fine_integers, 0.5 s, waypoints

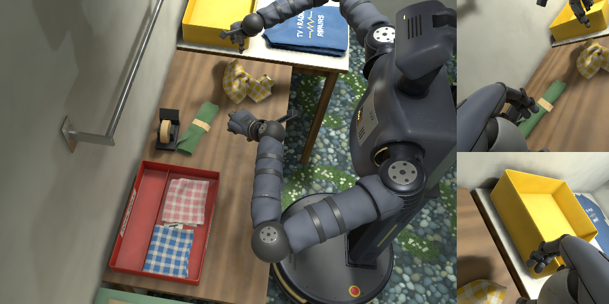R 505 -508 894, -6 -6 -100, 46 -89 2, 43, tips 15 18 125, 24 75 126, 6 75 125, -10 40 66, -21 39 60. L 450 -59 961, 9 -20 -98, -69 69 -21, 51, tips 15 -14 124, 24 -80 126, 6 -80 125, -10 -40 66, -21 -39 59. Base. Camera 445 766 2099, 3 -54 -84, -99 -11 3
50492,-50811,89418,30100,7388,-1129,4257,1484,1791,12472,2387,7547,12569,648,7547,12527,-972,4015,6591,-2118,3890,5957,44992,-5883,96149,-11841,28828,-3502,5073,1454,-1413,12430,2392,-7969,12572,643,-8002,12540,-987,-3993,6582,-2141,-3916,5948,0,0,0

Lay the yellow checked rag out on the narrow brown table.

51132,-50968,84830,31096,3445,-1668,4225,1469,1775,12471,2391,7615,12569,652,7582,12532,-979,4020,6540,-2092,3886,5960,45042,-5876,96108,-11841,28833,-3503,5102,1468,-1462,12430,2389,-7989,12573,639,-7972,12540,-991,-3984,6577,-2073,-3929,5899,-4,0,3
